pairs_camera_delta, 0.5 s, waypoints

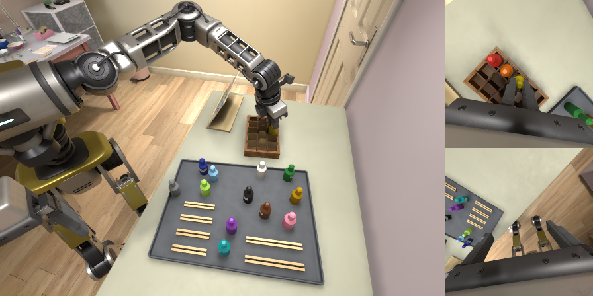R -256 147 274, 4 66 75, -79 49 -38, 110. L 178 -85 704, 30 52 80, 41 68 -61, 14. Base. Camera 560, -4 -66 -75

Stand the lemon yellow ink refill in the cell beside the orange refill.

L: position x=+1 y=+6 z=+6 rotation rx=+0.0 ry=-0.2 rz=+0.1 grip=-14 | base forward=+0 left=+0 turn_left=+0.0
